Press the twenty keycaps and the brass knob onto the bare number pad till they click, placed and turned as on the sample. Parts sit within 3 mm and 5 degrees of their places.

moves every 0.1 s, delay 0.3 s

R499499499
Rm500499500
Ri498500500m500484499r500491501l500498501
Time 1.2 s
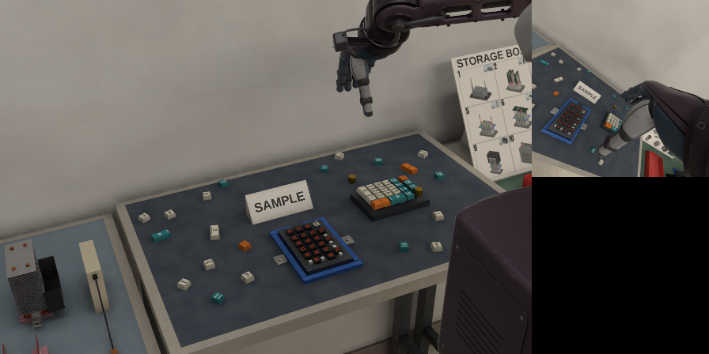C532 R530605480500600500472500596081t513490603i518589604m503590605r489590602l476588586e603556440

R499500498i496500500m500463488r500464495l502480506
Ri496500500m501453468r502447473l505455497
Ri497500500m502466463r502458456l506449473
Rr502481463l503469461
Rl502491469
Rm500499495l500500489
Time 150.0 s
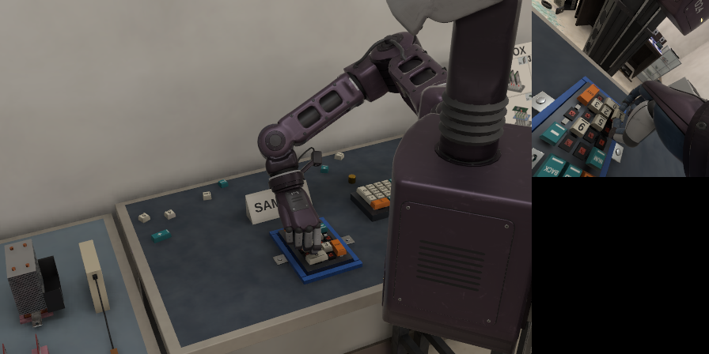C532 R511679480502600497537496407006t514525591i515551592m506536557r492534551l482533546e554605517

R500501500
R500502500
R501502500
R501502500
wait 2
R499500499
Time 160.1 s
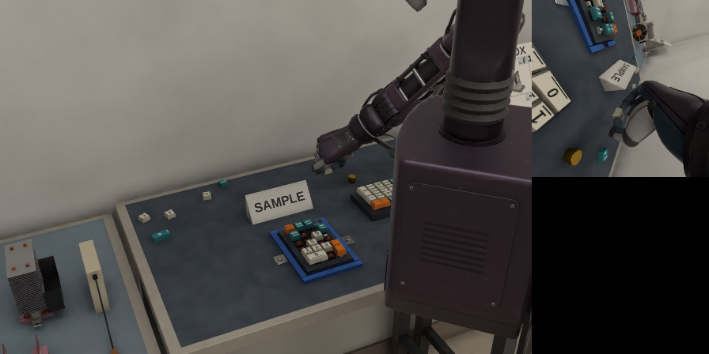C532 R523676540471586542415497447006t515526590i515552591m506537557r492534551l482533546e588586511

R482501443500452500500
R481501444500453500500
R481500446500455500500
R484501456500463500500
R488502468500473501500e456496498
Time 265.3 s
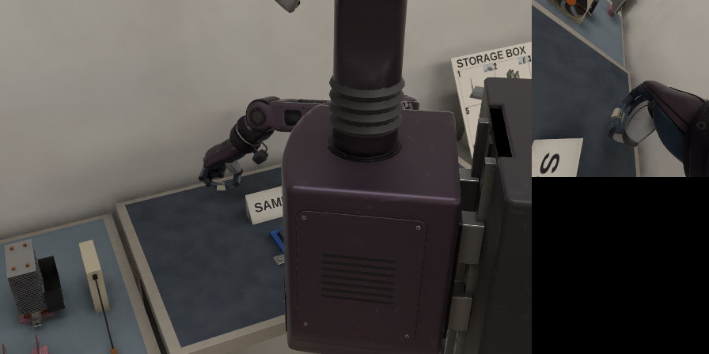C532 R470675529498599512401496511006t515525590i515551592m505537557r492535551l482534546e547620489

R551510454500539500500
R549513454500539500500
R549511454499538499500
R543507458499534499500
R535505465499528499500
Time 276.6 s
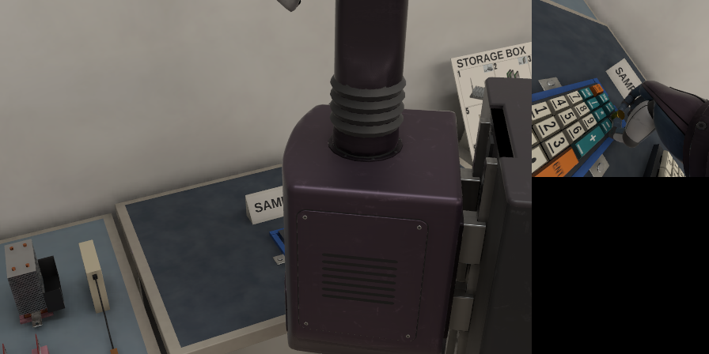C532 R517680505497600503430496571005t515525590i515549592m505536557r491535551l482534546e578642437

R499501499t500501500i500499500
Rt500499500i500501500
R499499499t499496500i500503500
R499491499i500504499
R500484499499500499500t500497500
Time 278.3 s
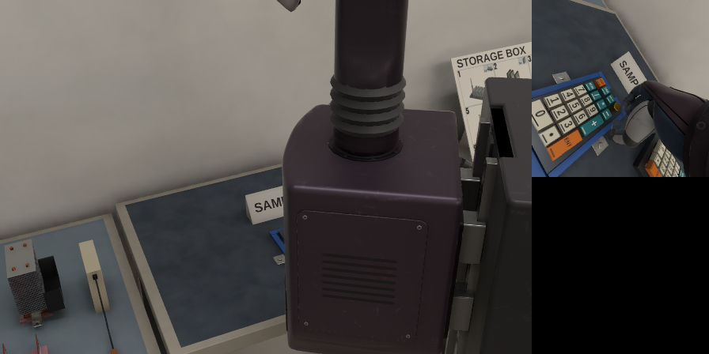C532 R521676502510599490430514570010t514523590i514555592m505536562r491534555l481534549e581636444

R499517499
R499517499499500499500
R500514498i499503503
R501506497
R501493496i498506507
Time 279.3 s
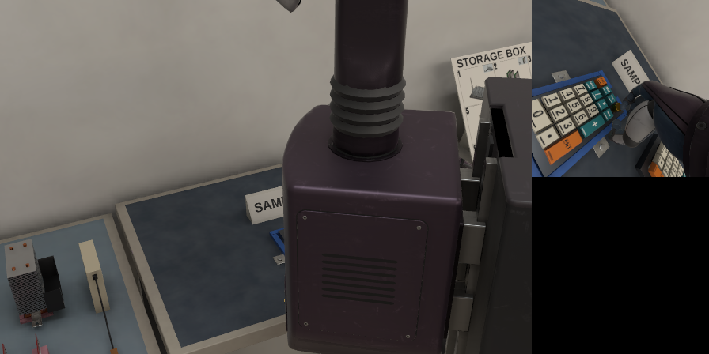C532 R521677502510599490430514570011t514523590i514557594m505536562r491534556l481534549e580637444

R499498499t500494500i500505499
R500490499t497486501i498513499
R504481499
R516475498t498492500
R531472496t501497500i500503500
R546468493i500501500e523477477
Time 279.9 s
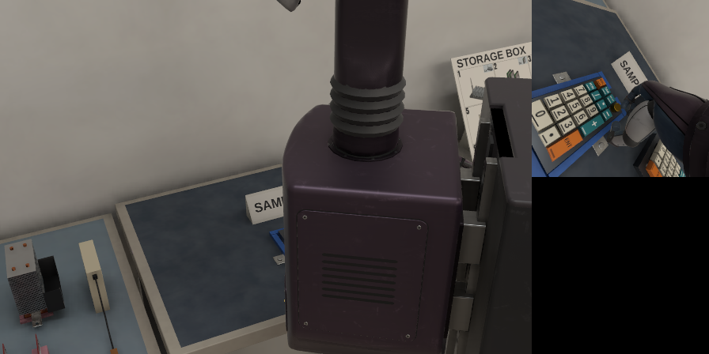C532 R521676502510599490430515570020t514517591i514562592m505536562r491534556l481534549e581636444

R552466492
R547469493
R537475495
R525484497
R514491498
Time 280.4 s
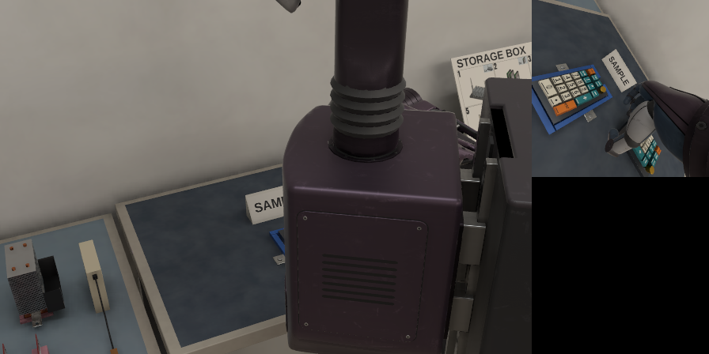C532 R538661500510599490430514570032t513509591i513570592m505536562r491534556l481534549e590626437

R505496499
hold
hold
R499500499
hold
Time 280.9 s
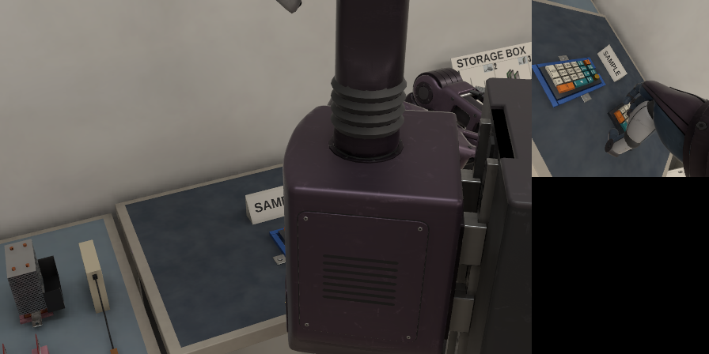C532 R550653499510599490430514570032t513509591i513570592m505536562r491534556l481534549e594619431

hold
hold
hold
hold
hold
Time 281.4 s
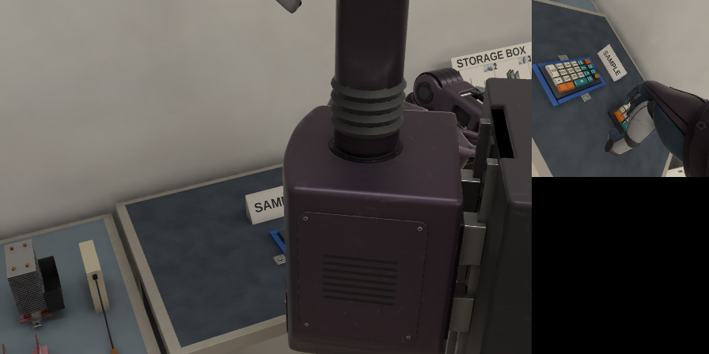C532 R550653499510599490430515570032t513509591i513570592m505536562r491534556l481534549e594619431

hold
hold
hold
hold
hold
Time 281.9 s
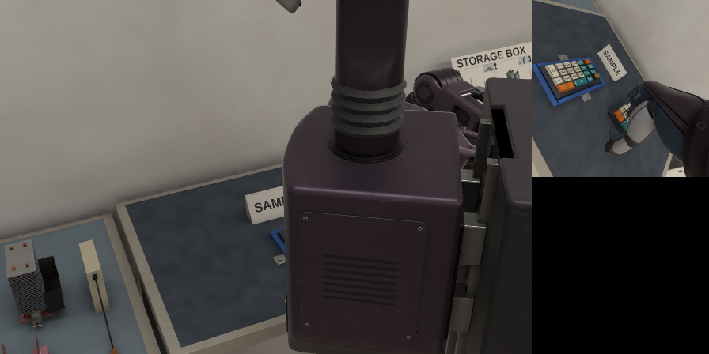C532 R550653499510599490430515570032t513509591i513570592m505536562r491534556l481534549e594619431

done
